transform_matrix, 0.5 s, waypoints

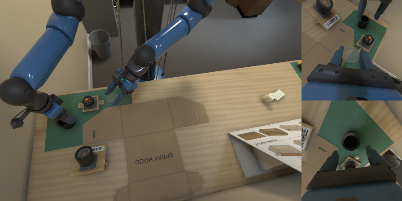R 552 -235 75, 0 0 -100, -35 -94 0, 84. L 444 -54 98, 56 -51 -65, -68 -74 0, 49. Base. Camera 645 125 649, -37 -2 -93, -18 98 5
right matrix: 0.937 -0.350 -0.003 0.552 -0.350 -0.937 0.002 -0.235 -0.004 -0.001 -1.000 0.075; gripper: 0.084
left matrix: 0.478 -0.677 0.560 0.444 -0.441 -0.736 -0.514 -0.054 0.760 -0.001 -0.650 0.098; gripper: 0.049
base: 0.000 0.000 0.000

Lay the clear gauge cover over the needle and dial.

right matrix: 0.937 -0.350 -0.003 0.552 -0.350 -0.937 0.003 -0.235 -0.004 -0.002 -1.000 0.075
left matrix: 0.391 -0.773 0.499 0.422 -0.479 -0.634 -0.607 -0.123 0.786 -0.002 -0.618 0.094; gripper: 0.039
